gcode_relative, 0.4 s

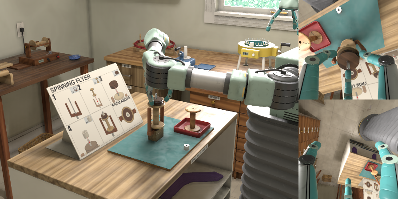R 305 -424 413, 0 0 -100, 0 100 0, 142, tips 0 -82 147, 71 41 147, -71 41 147. L 561 182 188, 0 0 -100, -29 96 0, 64, tips 0 40 146, 35 -20 146, -35 -20 146. Base. Camera -394 1289 745, 62 -70 -36, -75 -67 0

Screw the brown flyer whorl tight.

T2 G91 G1 X0.4 Y0.2 Z0.1 A0.1 B0.0 C29.3 S44.4
T2 M100 (thumb) 0.0 -8.8 -0.5
T2 M100 (index) -8.9 5.7 -0.5
T2 M100 (middle) 9.4 5.7 -1.0
